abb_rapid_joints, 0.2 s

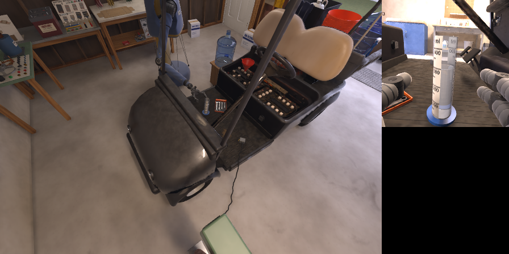R joints -16 34 6 75 40 -4 134, 579 -935 463, 66 -75 0, -75 -66 0, 106, tips 0 -65 177, 15 64 178, -15 64 178. Torso joints 515. Base. Camera 686 -2346 1822, -10 58 -81, 99 17 0
MoveAbsJ [-15.7,33.9,6.4,75.0,40.4,-4.1,133.7], vmax, fine, tool0;
g_MoveTo 106.5;
Set_thumb [0.0,-65.0,176.6];
Set_index [15.2,64.1,178.3];
Set_middle [-15.2,63.7,178.3];
Set_torso [515.2];
Set_base [0.0,0.0,0.0];

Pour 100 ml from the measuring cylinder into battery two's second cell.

MoveAbsJ [-15.6,33.9,6.5,75.1,40.3,-4.4,133.6], vmax, fine, tool0;
Set_thumb [0.0,-65.1,176.5];
Set_index [15.2,64.5,178.3];
Set_middle [-15.2,63.8,178.4];
Set_base [0.1,0.0,0.0];
